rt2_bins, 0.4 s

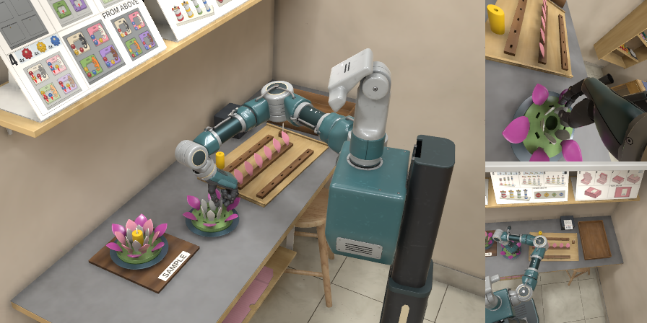R 463 -166 62, 4 7 -100, -73 -68 -7, 9, tips 15 35 124, 24 58 125, 7 59 125, -10 41 62, -22 40 56. Base. Camera -10 1113 1125, 25 -79 -56, -95 -30 0

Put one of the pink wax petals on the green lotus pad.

0 126 122 166 128 128 117 230 128 128 128 128 128 128 128 128 128 128 127 131 128 128 130 128 128 128
